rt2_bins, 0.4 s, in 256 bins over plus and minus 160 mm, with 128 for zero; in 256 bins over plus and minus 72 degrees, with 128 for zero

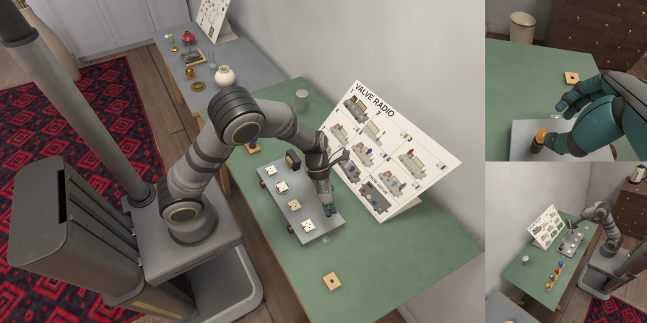R 472 -138 126, 37 -15 -92, -56 -82 -9, 26, tips 12 20 104, 20 59 105, 6 59 105. Base. Camera 107 -347 835, 22 55 -81, 90 -43 -5

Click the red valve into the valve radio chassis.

0 123 128 131 119 115 142 173 128 128 128 128 128 128 128 128 128 128 128 128
